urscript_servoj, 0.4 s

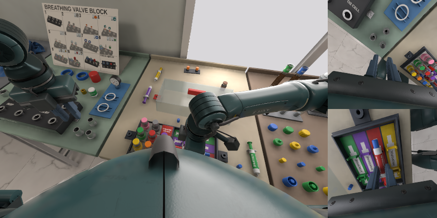R joints 77 34 -95 135 -106 88 -154, 269 -83 886, 0 2 -100, -97 25 1, 15. L joints 92 73 -83 132 97 -96 74, 326 269 998, 0 0 -100, 24 -97 0, 22. Torso joints 391. Base. Head 0 52. Camera 104 0 1312, 62 0 -79, 0 -100 0
servoj([1.3390, 0.5941, -1.6498, 2.3555, -1.8552, 1.5361, -2.6936]) # right
rq_move(219) # right
servoj([1.6083, 1.2668, -1.4538, 2.3117, 1.6880, -1.6753, 1.2947]) # left
rq_move(205) # left
set_torso([0.391])
set_base([0.000, 0.000, 0.0000])
set_head([0.0004, 0.9074])

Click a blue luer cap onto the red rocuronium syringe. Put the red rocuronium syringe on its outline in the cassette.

servoj([1.3308, 0.5880, -1.6611, 2.3539, -1.8730, 1.5333, -2.6895]) # right
rq_move(255) # right
servoj([1.6082, 1.2692, -1.4534, 2.3150, 1.6885, -1.6751, 1.2955]) # left
set_base([0.000, 0.000, 0.0004])
set_head([-0.0002, 0.9049])
